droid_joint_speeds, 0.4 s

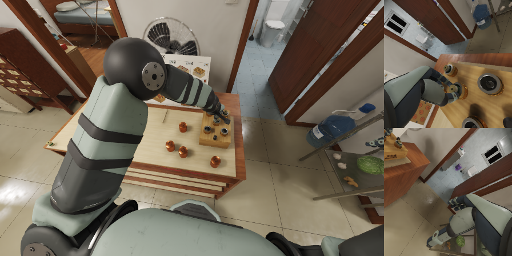R joints 157 1 -82 118 -66 -21 -30, 345 -461 287, 1 0 -100, 100 -4 1, 81, tips 13 -10 103, 18 89 104, 3 90 105, -11 90 102. L joints 134 -13 26 93 11 -2 -4, 555 -35 116, 0 0 -100, -92 39 0, 8, tips 13 -24 105, 13 -54 105, 6 -36 60, -8 -34 53. Torso joints 710. Base. Head 11 54. Camera 125 12 613, 57 11 -81, 19 -98 0

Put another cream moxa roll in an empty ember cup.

[0.00, 0.00, 0.00, 0.00, 0.00, 0.00, 0.00, 0.00, 0.000, 0.000, 0.000, 0.000, 0.000, 0.000, 0.000, 0.000, 0.000, 0.000, 0.000, 0.000, 0.05, 0.02, 0.01, 0.02, 0.00, -0.03, 0.00, 0.81, 0.000, 0.012, 0.000, -0.001, -0.011, -0.001, 0.000, 0.000, 0.003, 0.000, 0.000, 0.004, 0.000, 0.000, 0.000, 0.000, 0.00, 0.00]
